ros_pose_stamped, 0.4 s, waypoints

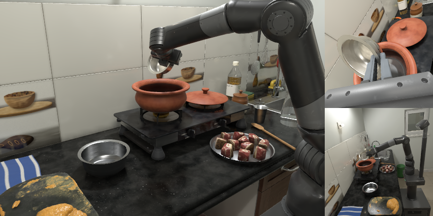R 666 84 366, 58 -66 -48, -80 -55 -23, 10. Camera -208 766 551, 76 -56 -33, -59 -81 0
pose: {position: {x: 0.6656, y: 0.0837, z: 0.3660}, orientation: {x: 0.732, y: -0.452, z: 0.489, w: 0.145}}
gripper: {position: 0.0104}

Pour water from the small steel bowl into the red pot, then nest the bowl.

pose: {position: {x: 0.6390, y: 0.1719, z: 0.3640}, orientation: {x: 0.763, y: -0.515, z: 0.385, w: 0.064}}
gripper: {position: 0.0003}
